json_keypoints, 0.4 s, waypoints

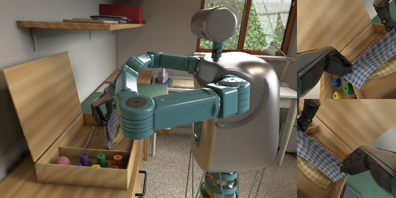R 534 -87 144, -4 0 -100, 100 2 -4, 0, tips 16 38 125, 25 48 125, 8 49 126. L 531 91 144, -4 0 -100, -100 -2 4, 0, tips 15 -37 125, 24 -48 125, 5 -48 126. Base. Camera 297 902 532, 6 -94 -32, -100 -8 4
{"right": {"points": [538.5, -86.8, 264.4, 523.6, -86.9, 144.9, 543.6, -86.5, 144.1], "thumb": [15.8, 37.6, 125.4], "index": [25.2, 48.3, 125.1], "middle": [7.8, 48.7, 126.4]}, "left": {"points": [536.3, 91.4, 264.3, 521.1, 91.0, 144.8, 541.0, 91.4, 144.0], "thumb": [15.0, -37.5, 125.1], "index": [23.8, -47.8, 124.9], "middle": [5.1, -47.5, 125.7]}, "base": [0.0, 0.0, 0.000]}

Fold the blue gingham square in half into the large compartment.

{"right": {"points": [557.3, -86.3, 237.1, 541.6, -86.7, 117.7, 561.5, -86.3, 116.8], "thumb": [17.1, 57.3, 118.5], "index": [21.2, 39.3, 121.4], "middle": [5.5, 39.4, 121.5]}, "left": {"points": [554.4, 91.7, 237.8, 539.4, 91.1, 118.3, 559.3, 91.5, 117.5], "thumb": [17.0, -56.7, 118.3], "index": [21.1, -40.5, 122.0], "middle": [5.0, -39.3, 120.9]}, "base": [0.0, -0.2, 0.000]}
